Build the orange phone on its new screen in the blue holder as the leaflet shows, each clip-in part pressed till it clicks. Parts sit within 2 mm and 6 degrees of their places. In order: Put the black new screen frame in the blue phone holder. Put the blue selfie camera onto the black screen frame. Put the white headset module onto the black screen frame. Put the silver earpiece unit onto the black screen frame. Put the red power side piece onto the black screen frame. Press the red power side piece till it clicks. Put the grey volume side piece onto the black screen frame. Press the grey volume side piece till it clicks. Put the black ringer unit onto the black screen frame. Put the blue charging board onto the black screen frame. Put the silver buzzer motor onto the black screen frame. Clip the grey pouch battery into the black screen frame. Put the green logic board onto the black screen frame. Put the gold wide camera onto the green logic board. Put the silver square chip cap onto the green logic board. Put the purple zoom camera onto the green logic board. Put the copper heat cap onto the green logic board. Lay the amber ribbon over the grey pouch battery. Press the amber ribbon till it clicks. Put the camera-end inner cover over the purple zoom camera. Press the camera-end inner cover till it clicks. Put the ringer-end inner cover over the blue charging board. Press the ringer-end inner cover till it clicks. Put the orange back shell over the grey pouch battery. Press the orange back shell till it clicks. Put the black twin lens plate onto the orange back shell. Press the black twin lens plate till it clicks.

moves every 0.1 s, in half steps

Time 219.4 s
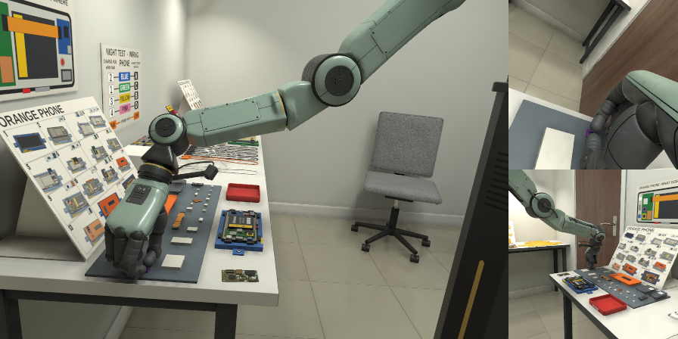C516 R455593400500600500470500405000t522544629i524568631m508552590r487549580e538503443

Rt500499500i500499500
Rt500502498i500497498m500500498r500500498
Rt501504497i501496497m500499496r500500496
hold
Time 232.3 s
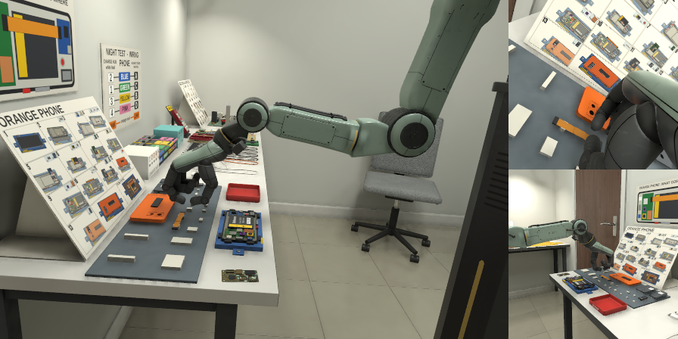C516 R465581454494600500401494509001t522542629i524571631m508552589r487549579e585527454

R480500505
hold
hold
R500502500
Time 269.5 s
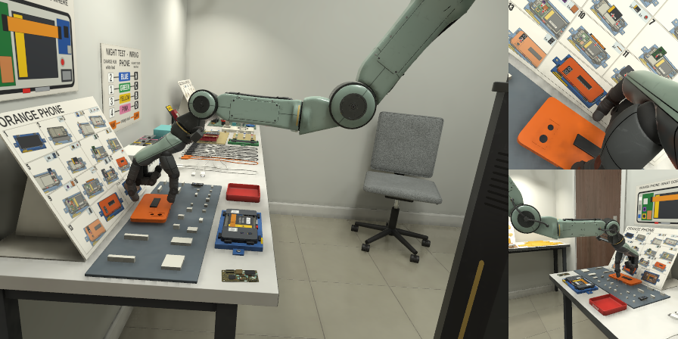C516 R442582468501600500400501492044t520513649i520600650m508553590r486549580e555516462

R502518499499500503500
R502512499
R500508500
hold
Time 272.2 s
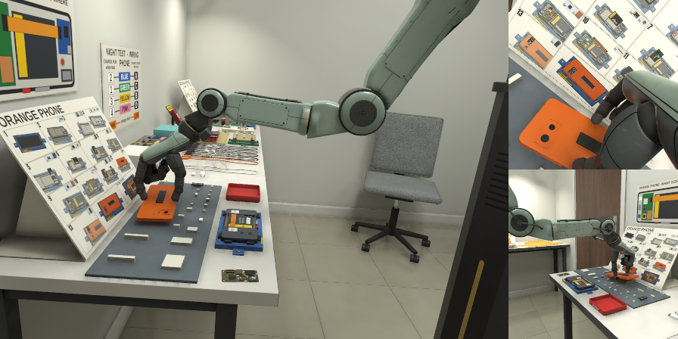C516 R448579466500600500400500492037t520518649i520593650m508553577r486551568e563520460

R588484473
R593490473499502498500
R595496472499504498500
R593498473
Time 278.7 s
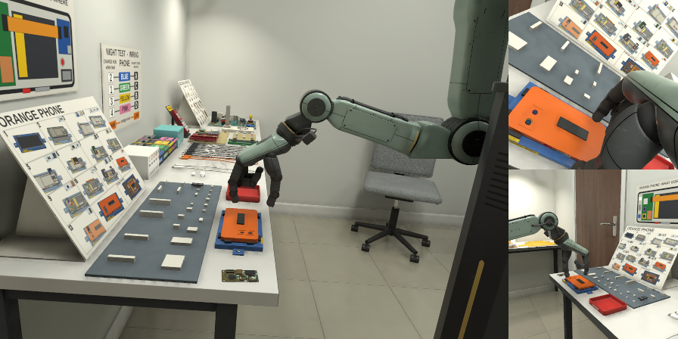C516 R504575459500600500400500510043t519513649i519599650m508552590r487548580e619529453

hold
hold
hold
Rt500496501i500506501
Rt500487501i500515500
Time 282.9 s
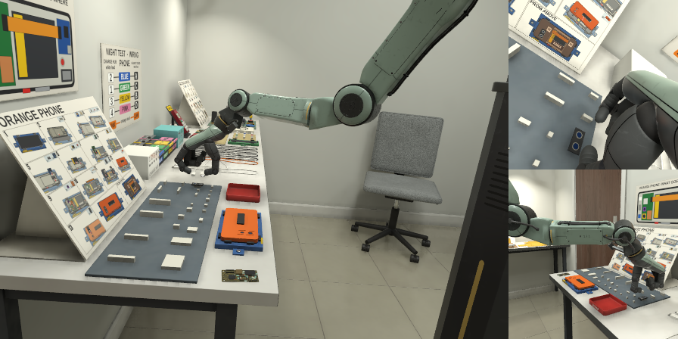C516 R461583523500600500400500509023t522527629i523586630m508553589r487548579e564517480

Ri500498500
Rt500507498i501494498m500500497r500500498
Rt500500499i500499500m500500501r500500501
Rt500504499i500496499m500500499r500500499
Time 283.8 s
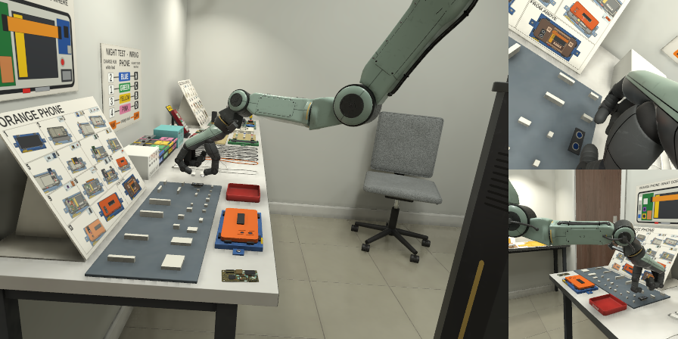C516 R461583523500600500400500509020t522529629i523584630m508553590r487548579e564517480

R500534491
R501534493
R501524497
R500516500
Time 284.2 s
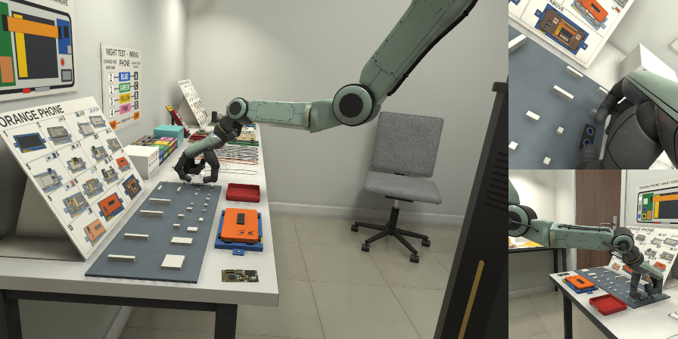C516 R461590522500600500400500509020t522529629i523584630m508553590r487548579e564517480

R500510500
hold
hold
Rt500502500i500498500
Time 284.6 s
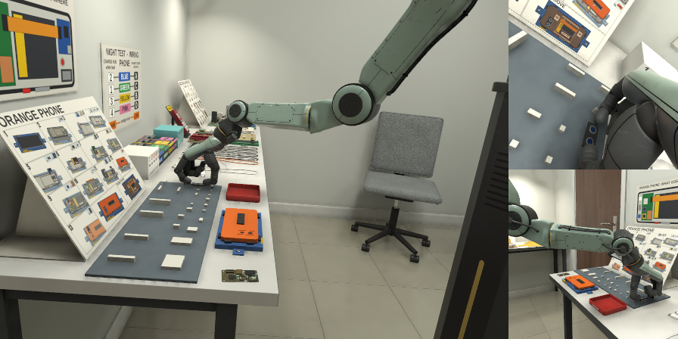C516 R461591522500600500400500509020t522529629i523584630m508553590r487548579e564516480

Rt500505500i500495500
hold
Ri501495500
Rt500500499i500498499m500500499
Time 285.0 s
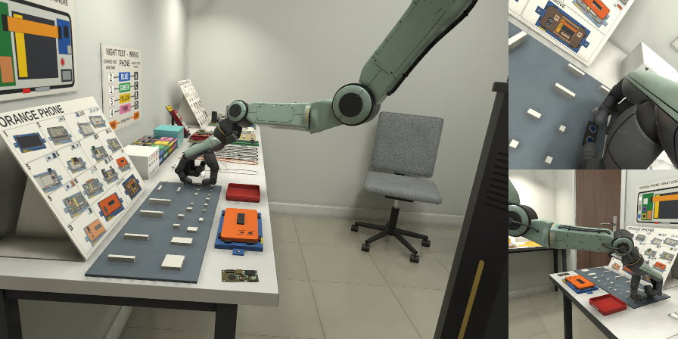C516 R461591522500600500400500509017t522531629i523581631m508553590r487548579e564517480

Rt500502498i501496498m500500497r500501497
Rt500503498m500500496r500500496
Rt500505498i501495498m500500496
Rt500504499m500500496r500500497
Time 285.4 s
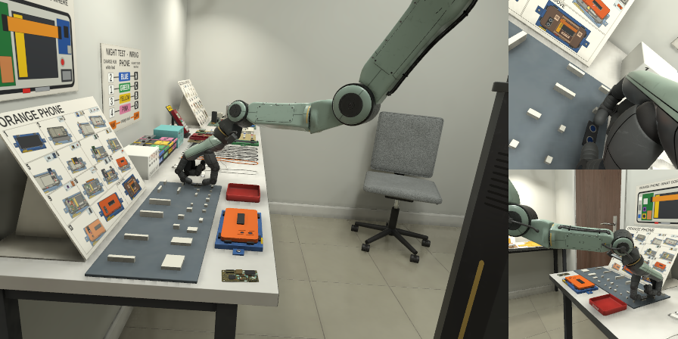C516 R461591522500600500400500509017t523531629i523581631m508553585r487548576e564517480

Rm500500496r500500497
Rm500500496r500500497
Rm500500496r500501497
R500494500m500500496r500501497
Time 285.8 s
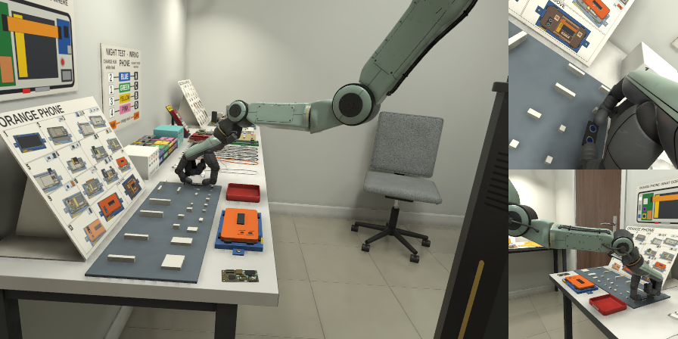C516 R461591522500600500400500509017t523531629i523581631m508553580r486549572e564517480

R501488497
R507484484m500501497r500501497
R516486468
R525488447
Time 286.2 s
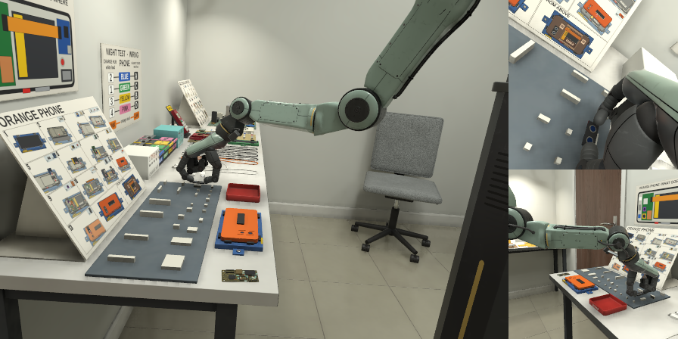C516 R464588517500600500400500509017t523531629i523581631m508554576r486550568e567519477

R535490428r500501499
R541492418
R541494413
R542496412
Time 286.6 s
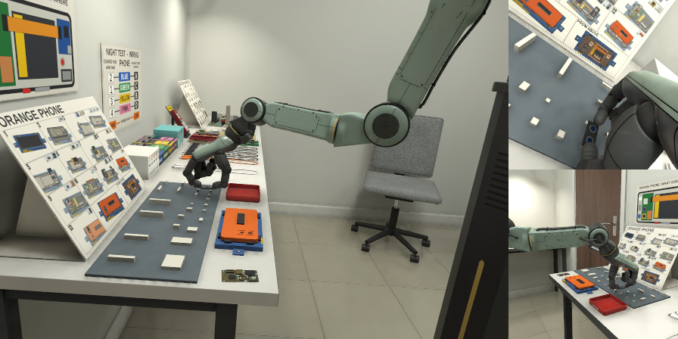C516 R472586499500600501400500509017t523531629i523581631m508554576r486551568e580525467

R544498411
R542498412
R542498412
R542500412
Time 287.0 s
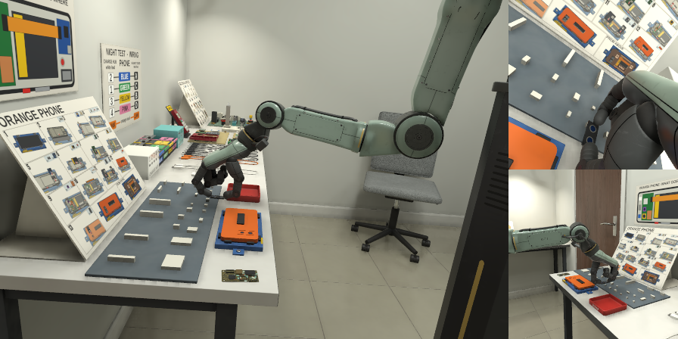C516 R482585479500600501400500510017t523531629i523581631m508554576r486551568e594529458

R542500412
R542500412
R542500412
R541502413
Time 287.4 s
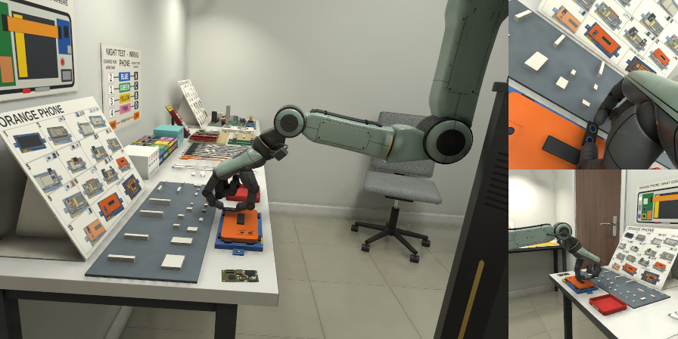C516 R492585459500600501400500510017t523531629i523581631m508554576r486551568e607530454

R542502415
R539502418
R535504428
R525504447
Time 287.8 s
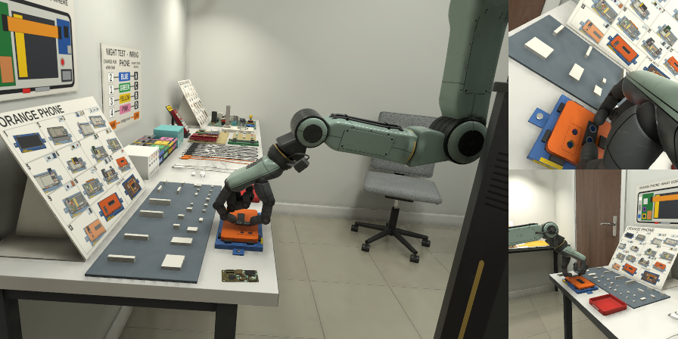C516 R500586442500600501400500510017t523531629i523581631m508554576r486551568e615529455

R515504469
R507504484
hold
hold
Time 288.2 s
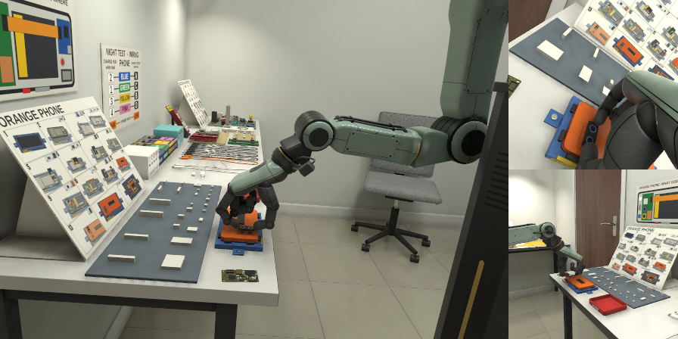C516 R501586439500600500400500509017t523531629i523581631m508554576r486551568e617529456

hold
R500504500497500499500
R500510500498500497500
R500512500498500497500
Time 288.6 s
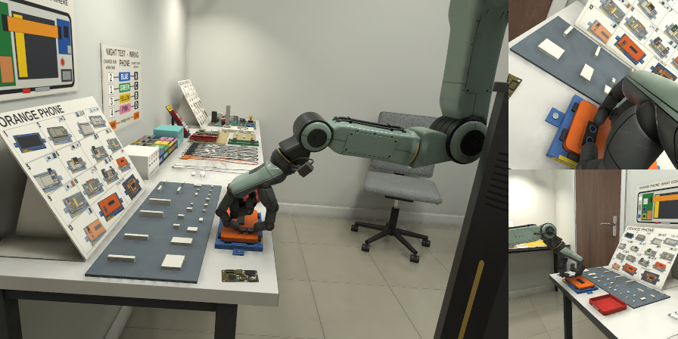C516 R501588439502600499400502509017t523531629i523581631m508554576r486551568e616529456

R500510500
hold
hold
R500498500
R500496500
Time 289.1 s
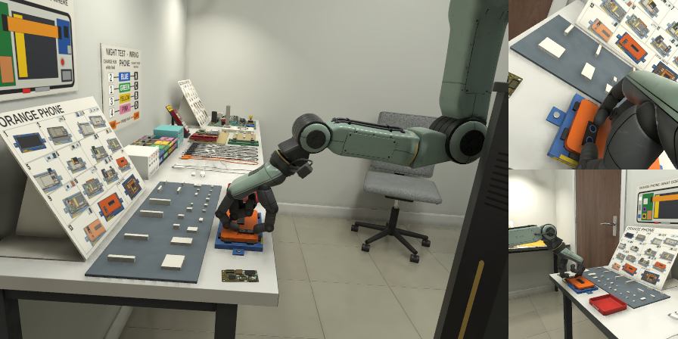C516 R501588439502600498400502509017t523531629i523580630m508554576r486551568e616529455

R502496499
hold
R502502499
R500506500
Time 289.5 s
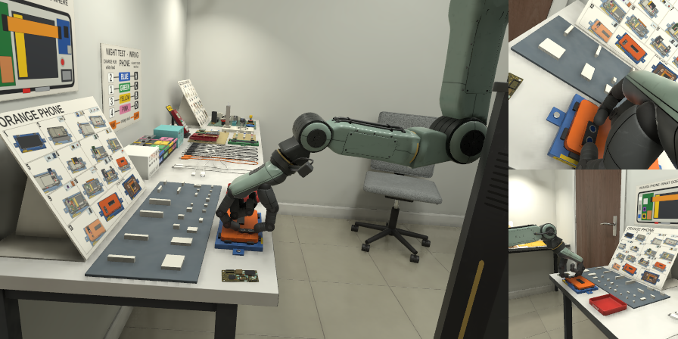C516 R502588439502600498400502509017t523531629i523580630m508554576r486551568e616529456

hold
hold
Ri500497499
Rt500501500i500499500
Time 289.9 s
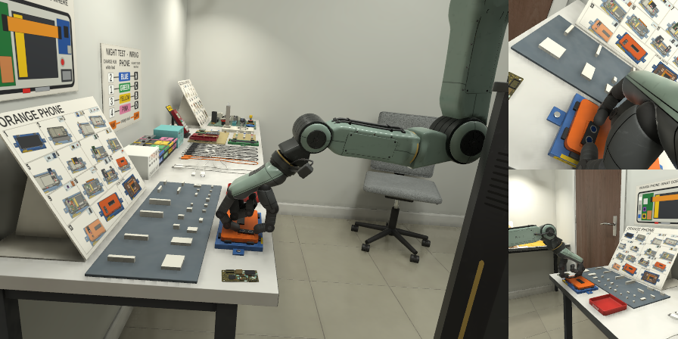C516 R501588439502600498400502509017t523531629i523580630m508554576r486551568e616529456

Rt500499500i500501500
R500496500
R500490500t499504498i500497499m500499513r500497512
Rt500511496i501490496m500499510r500497509
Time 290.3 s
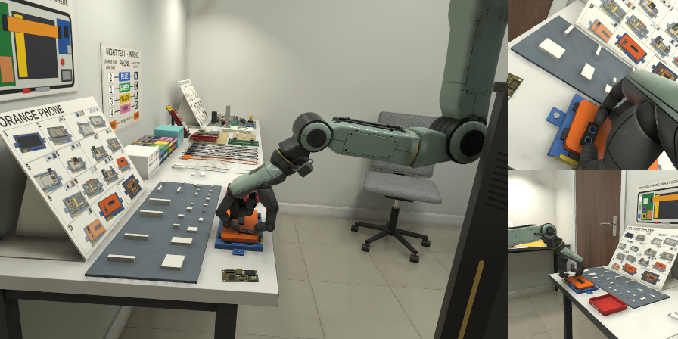C516 R501587439502600498400502509017t523531629i523580630m508553579r487550570e616529456

Rt501517494i502485494m500500504r500499504
Rt500499501i500501501m500500504r500500504
Rt499496503i499503504
Rt499495504i499502504r500500504
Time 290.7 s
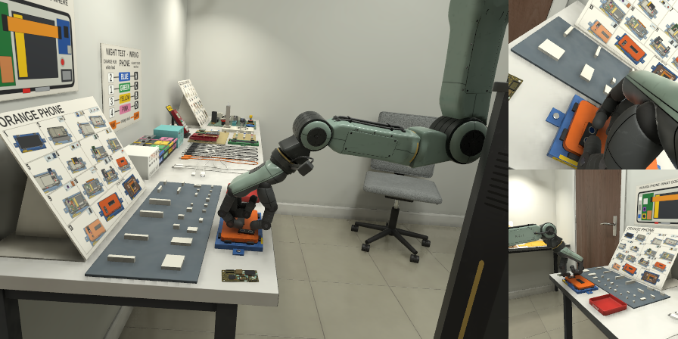C516 R502587439502600498400502509007t522538627i524575629m508552588r487548579e616529456

Rt500501501
Rt500501500i500499500
Rt501509497i501492497m500500498r500500497
R501504502t500501500i500499500m500501500r500500499
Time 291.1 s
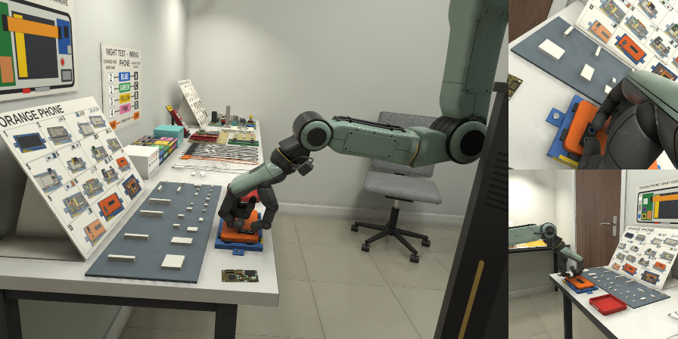C516 R501587439502600498400502509003t522540628i524571630m508552589r487549579e616529456

R503510501t500502499i500498499
R502514499t499498502i499504502m500500501r500500502
R502514499t500499501r500500501
R504518500
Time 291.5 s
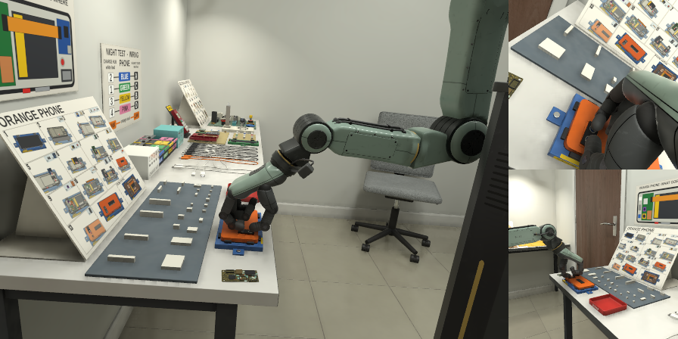C516 R502588439501600498400501509000t522542627i525570629m508552589r487548580e616529456

R504522500t500499502i499504503
Rt500498502
Rt501498503i499505504
Ri499505504
Ri499506504
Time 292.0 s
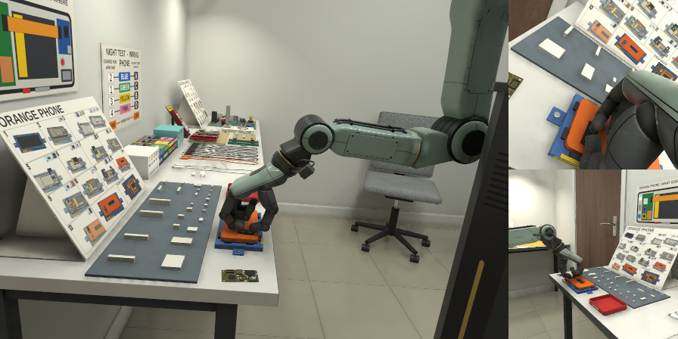C516 R502588439500600498400500509000t522542627i525570629m508552589r487548580e617529456

Rt501497504i499506505
Ri498507505
R503524501
Rt500496504i498507506
Rt501495504i498508506
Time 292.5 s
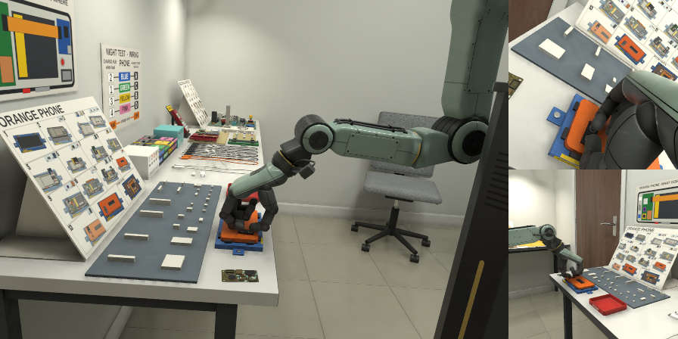C516 R502588439500600498400500509000t522542628i524570629m508552589r487548580e617529456

R503526501
Ri498509506
Rt501495504i498510506
Rt501494504
R504524500t501494505i498511507
R504514500
R504504500t501493505i498512507
R503504501i497511506
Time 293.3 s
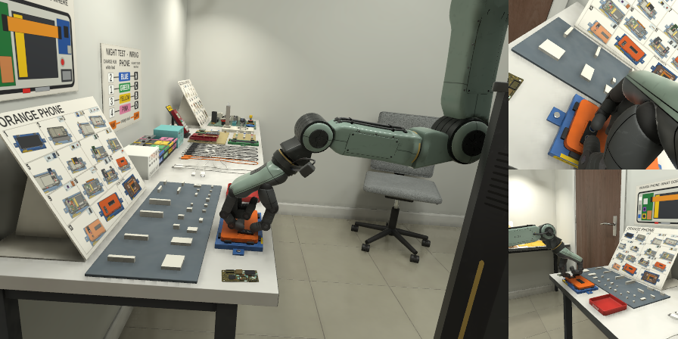C516 R502587439501600498400501509003t523540630i524573632m508552589r487548580e617529456

hold
R501508502t500496501i498508503
Rt499498501
R500508500t499499500i498506502
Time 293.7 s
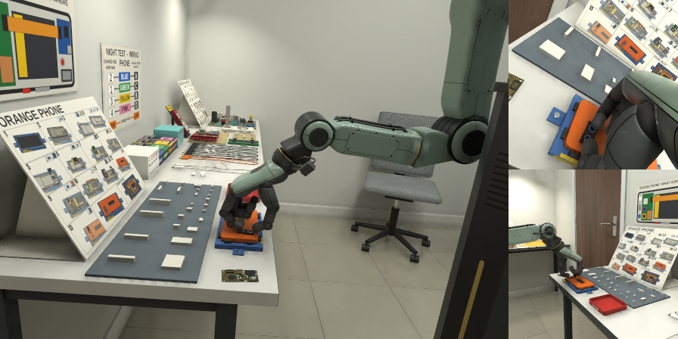C516 R502587439501600498400501509008t523537631i523575633m508552589r487548580e617529456

R500500500t499500499i499505502
R498492501t499498499i498507502
R497484499t500496498i499508500
R497480499t500500498i500500498
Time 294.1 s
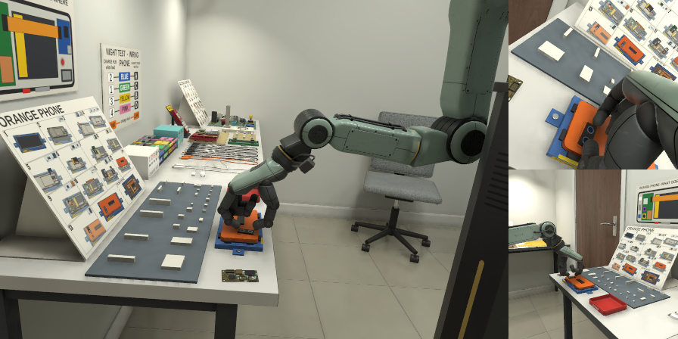C516 R502585439502600498400502509013t522535630i522582634m508552589r487548580e616529456

R499482503503508501500t500498499i500498497
R500484504501518502500t500495499i500500497
R498486505501522502500t500494500
R498488505502520503500
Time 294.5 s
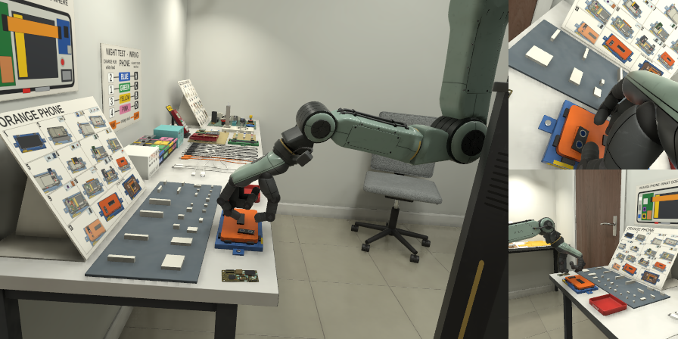C516 R502581440500600499402501520018t522531629i523582631m508552589r487548580e616529456

R500492504501512502500i500501500
hold
R500500500
hold
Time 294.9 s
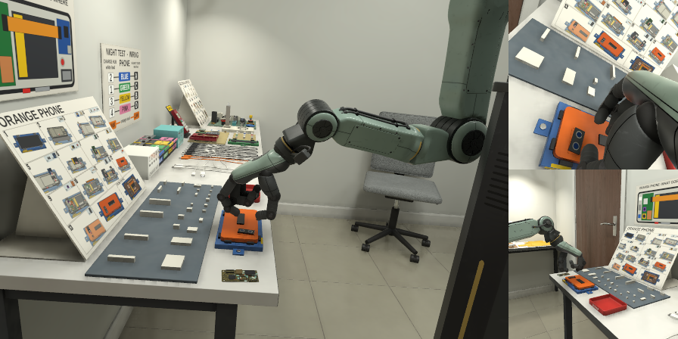C516 R502580440500600499403500526020t522529629i523583631m508552589r487548580e616529456

R499504498
R499518494502496499500
R498532492502494499500
R497532495500496500500
